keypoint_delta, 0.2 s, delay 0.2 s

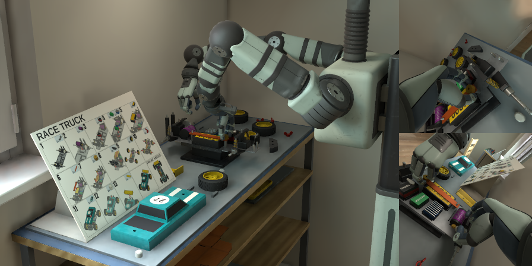R -27 629 1906, 22 98 -4, -52 8 -85, 15, tips 14 20 91, 14 59 91, 5 37 62, -8 34 55. L 73 662 1775, -2 100 0, -47 0 -88, 22, tips 12 -22 104, 20 -57 105, 5 -57 105, -9 -35 51. Base. Camera 772, 0 35 94, 100 1 0

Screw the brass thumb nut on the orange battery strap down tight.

R500500500498500497503499504t500499500i500500500m500500500r500500500 L499499501516501492485500510t500500500i500499501m500500500r500501503 B500500500
